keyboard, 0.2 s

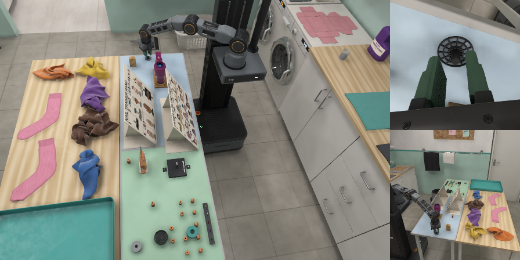R -254 1302 1544, 0 100 0, 79 0 61, 26. Base. Camera 1347, 6 83 56, 100 -7 0

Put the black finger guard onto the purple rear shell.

-
